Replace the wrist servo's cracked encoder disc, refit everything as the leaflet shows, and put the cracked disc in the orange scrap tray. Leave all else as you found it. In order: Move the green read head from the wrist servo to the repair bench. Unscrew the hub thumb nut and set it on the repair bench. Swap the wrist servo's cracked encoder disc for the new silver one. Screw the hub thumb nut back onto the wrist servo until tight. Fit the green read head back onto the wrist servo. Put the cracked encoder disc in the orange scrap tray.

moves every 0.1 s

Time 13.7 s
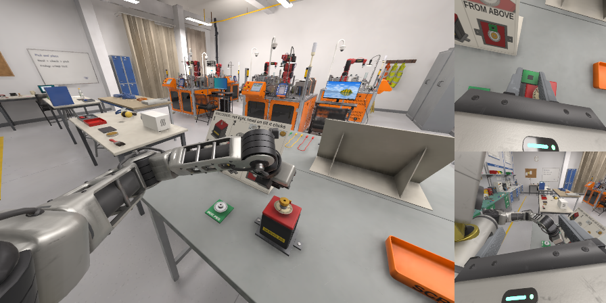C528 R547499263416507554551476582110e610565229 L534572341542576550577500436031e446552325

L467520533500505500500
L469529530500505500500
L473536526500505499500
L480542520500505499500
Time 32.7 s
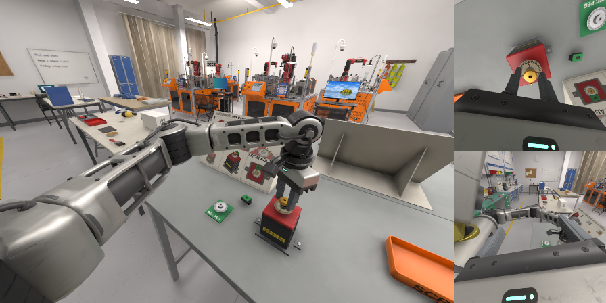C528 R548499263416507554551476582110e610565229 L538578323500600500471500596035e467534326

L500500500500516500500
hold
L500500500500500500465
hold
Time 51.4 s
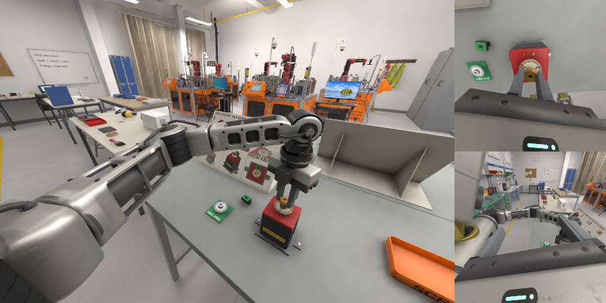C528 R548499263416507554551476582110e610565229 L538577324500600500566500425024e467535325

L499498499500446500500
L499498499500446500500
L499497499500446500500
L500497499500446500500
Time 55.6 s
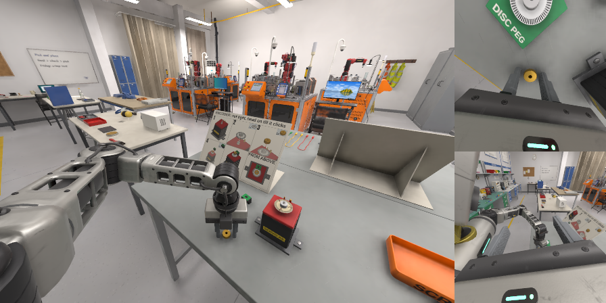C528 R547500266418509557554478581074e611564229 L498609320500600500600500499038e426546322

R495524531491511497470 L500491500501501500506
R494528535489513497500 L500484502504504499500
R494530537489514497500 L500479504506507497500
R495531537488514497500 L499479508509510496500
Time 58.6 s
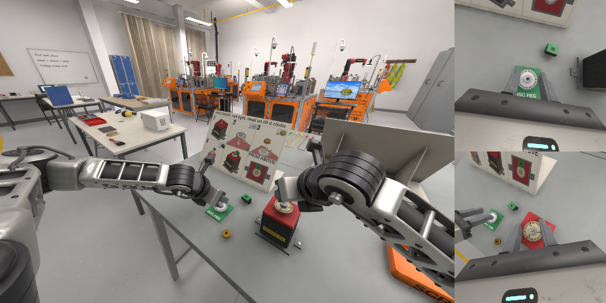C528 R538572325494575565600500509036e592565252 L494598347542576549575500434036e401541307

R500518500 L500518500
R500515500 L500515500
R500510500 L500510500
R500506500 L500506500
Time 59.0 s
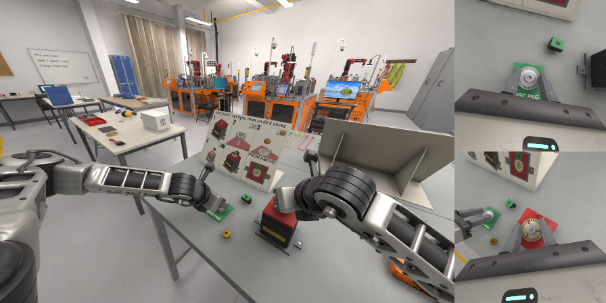C528 R538578325494575565600500509036e592568250 L493603347542576549575500434036e402543307

R500502500
hold
hold
R500500500500500500464 L500500500500500500464
hold
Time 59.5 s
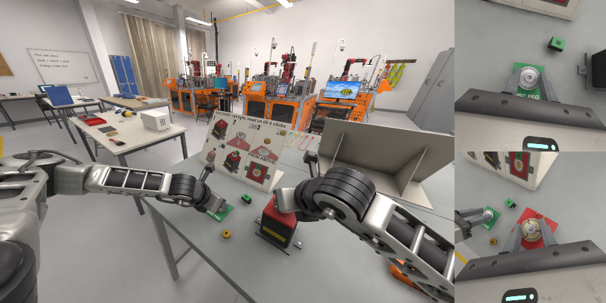C528 R538578325494575565600500509034e592569249 L494604347542576549575500434028e402543307

hold
hold
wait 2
R500497500 L500497500
R500494500 L500493500
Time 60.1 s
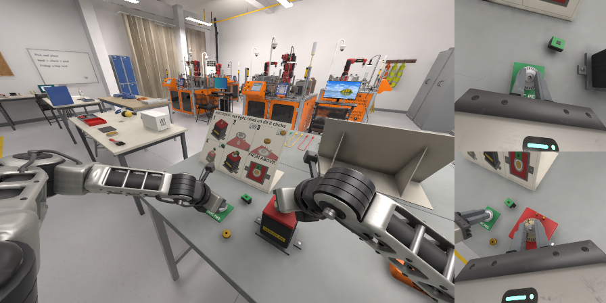C528 R538578325494575565600500509018e592568250 L494603347542576549575500434019e402543307

R501487500 L500486500
R503481499500501500500e499494505 L501480499
R511477496500502500500 L504472498
R521478493500504500500 L508466497500499500500e502490504
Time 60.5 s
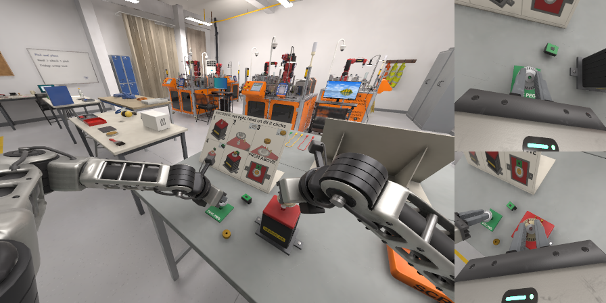C528 R540571325495575566600500507018e593566251 L494595347542576549575500434019e401541307

R533484490500505500500 L515461493500498500500e510490510
R542493487500506500500 L521460489e517491515
R548501485500506500500 L528463486500499500500e526492520
R549507484500506500500 L534468484500498500500e535491525
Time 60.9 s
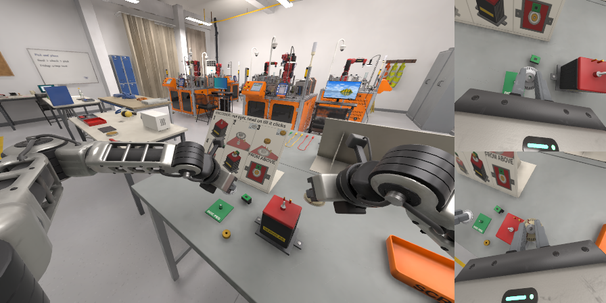C528 R557567320500575566600500499018e602564243 L503578343542576550577500436019e408537313

R549511484500507499500 L539474481
R549513484500507500500 L541480479500499500500
R548513484500507500500 L543486479500498500500
R548515484500506500500 L544491479
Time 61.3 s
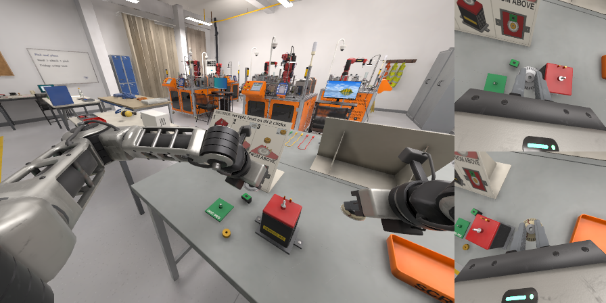C528 R578571313507575566599500489018e611566226 L520569334540577551578500438019e428533323

R548516485500506500500 L542496479500499499500
R548517485500507499500 L537501481500499499500
R547517484500507499500 L528506485500499500500
R547517484500507500500 L520509490
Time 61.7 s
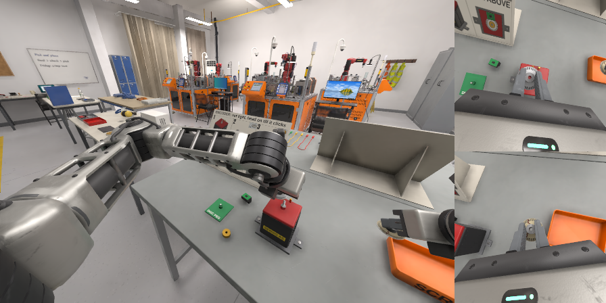C528 R599578306514575565598500480018e616566209 L536569327539576551579500439019e449533327

R547517484500506500500 L511508495
R546518485500506500500 L504506498
R545517485500506500500 L501503499
R541516486500506500500
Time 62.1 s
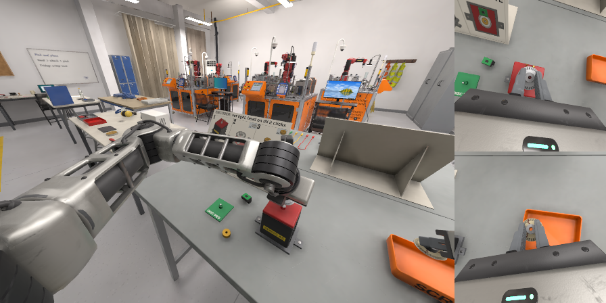C528 R619586300519575563596500471018e618563196 L539571325539576551579500439019e452534327

R532512490500505500500
R520508493 L500500500
R509503497500502499500
R503501499
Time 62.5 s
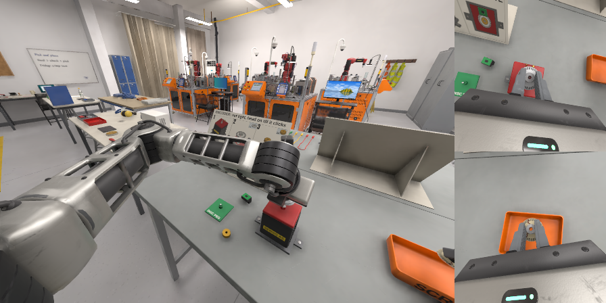C528 R629590297523575562594500466018e618562192 L539571325539576551579500439019e452534327

hold
hold
hold
L500501500
L500503501
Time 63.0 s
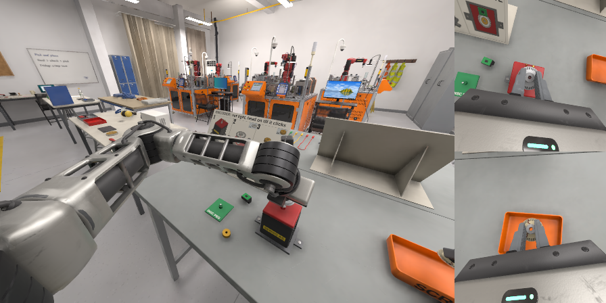C528 R629590297523575562594499466018e618562192 L539572325539576551579500439019e452534327

L500505501e500498500
L500505500
L500505500
L500506500
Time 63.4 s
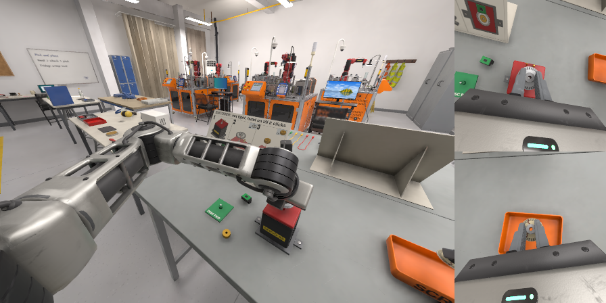C528 R629590297523575562594499466018e618562192 L539574325539576551579500439019e452535327

L500506500
L500506500
L500505500
L500505500
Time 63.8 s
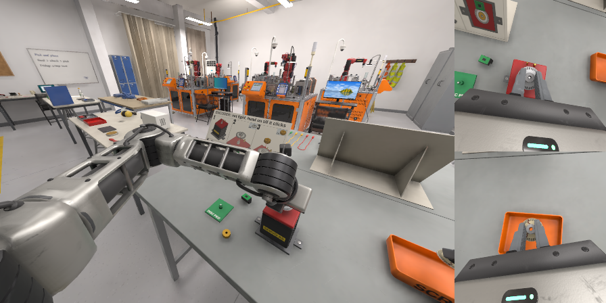C528 R629590297523575562594499466018e618562192 L539577325539576551579500439019e452536327

L500506500
L500506500
hold
hold
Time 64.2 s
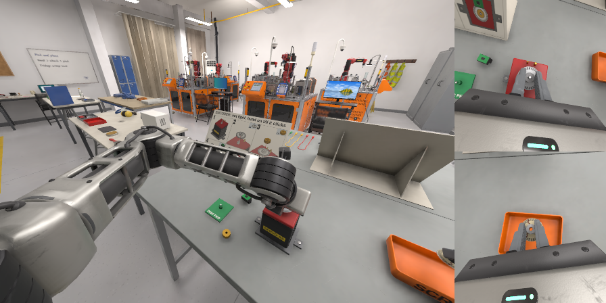C528 R629590297523575562594499466018e618562192 L539578325539576551579500439019e452537327

L500500500500499500515
hold
L500500500500500500500
hold
hold
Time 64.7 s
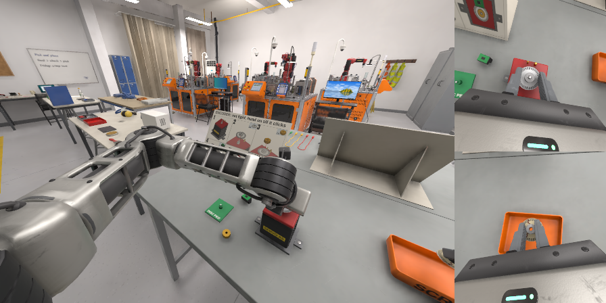C528 R629590297523575562594499466018e618562192 L539578325539576552580500440034e452537327

L499496500
L497490500499499501512
L489485499496497502500
L480483498492495503500
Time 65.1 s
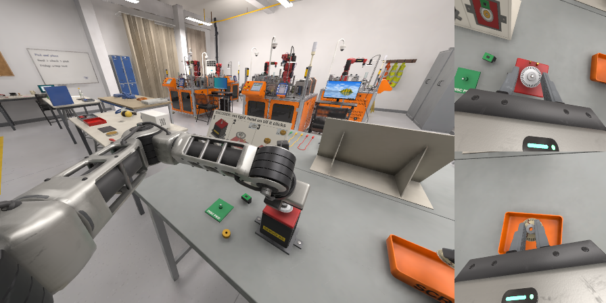C528 R629590297523575562594500466018e618562192 L536574325536579549582499442046e451535327

L468489497489492505500
L459497497486490506500
L456505497485490507500
L455512497485490507500
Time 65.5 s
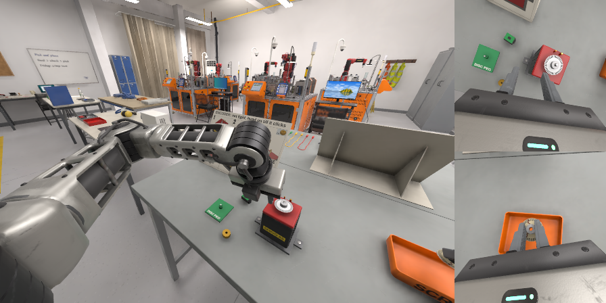C528 R629590297523575562594500466018e618562192 L519573323523590536589496454046e440534326

L458519496485490507500
L461525496485489507500e471506493
L466531496484489508500
L473534496485490507500
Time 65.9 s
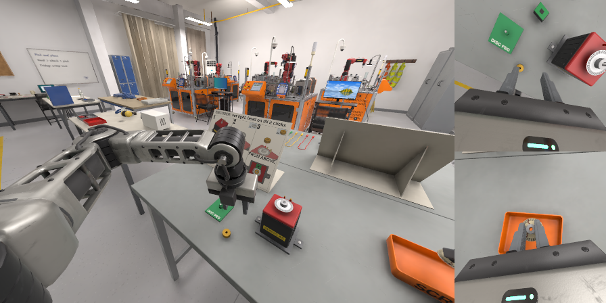C528 R629590297523575562594499466018e618562192 L503584322509598517595497470046e428536323

L480536496486491506500
L487533497488491506500
L493525498491494505500
L497516499495496503500
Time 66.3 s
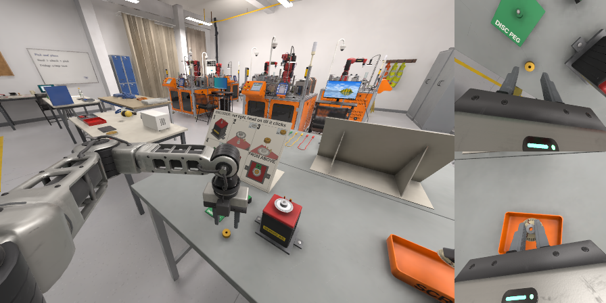C528 R629590297523575562594499466018e618562192 L498597320500600501598500481046e425542322

L499507499498498501500
hold
hold
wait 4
Re499495499 L500504500500500500494e500498499
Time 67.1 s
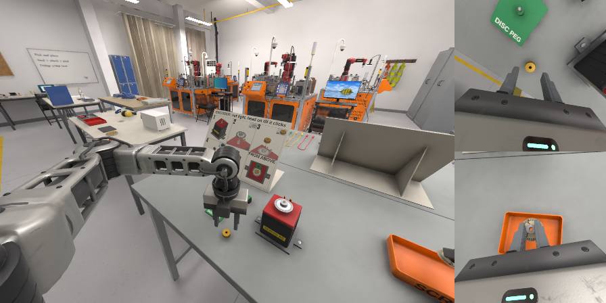C528 R629590297523575562594499466018e618562192 L498598320500600500598500482046e426543322

L500509500
L500515500
L500519499
L500517500
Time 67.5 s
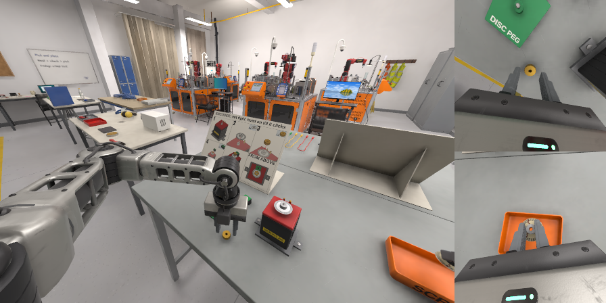C528 R628596297524575562593499464018e616566192 L498609322500600500598500481040e426550324

L500514500
L500510500
L500506500
hold
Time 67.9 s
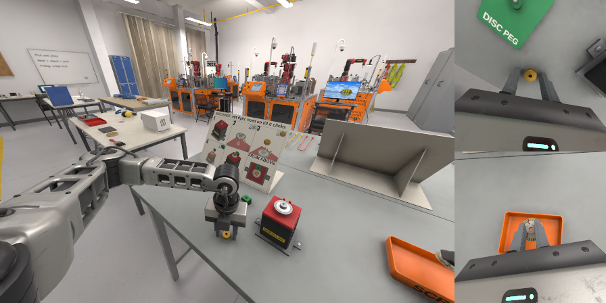C528 R629592297523575562594499466018e618563191 L498610320500600500598500482040e426548321

L500500500
hold
hold
L500500500500500500460
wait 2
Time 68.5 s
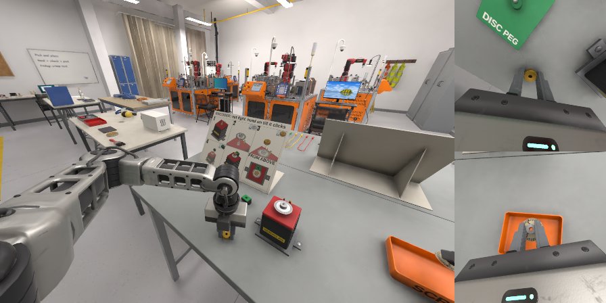C528 R629592297523575562594499466018e618563191 L498610320500600500598500482025e426548321

hold
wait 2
L500495500
L500488500500498500500
L502476501500495500500
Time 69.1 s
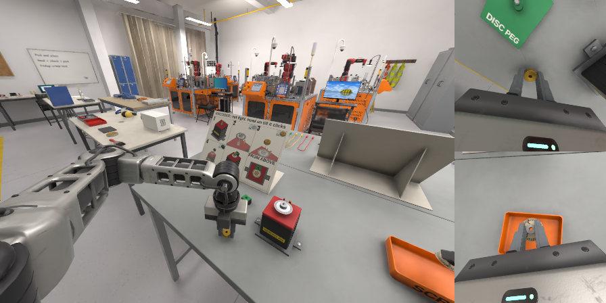C528 R629592297523575562594499466018e618563191 L498608320500600500599500483025e426547321

L505465501500491500500
L512456501500488500500
L518453501500486500500e520481508
L527455502499485500500e530479510
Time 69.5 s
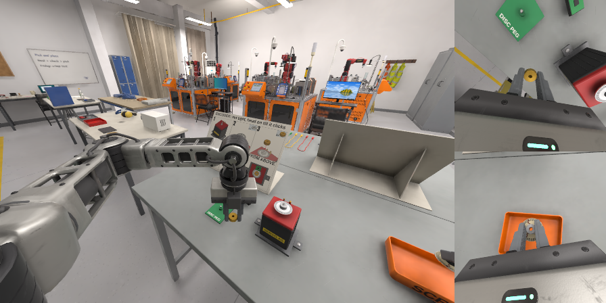C528 R628596297524575562593499464018e616566192 L504592323500600500600500502025e431545327

L535460502499484500500
L542468503500484500500
L547473504501484500500
L548483504500485500500
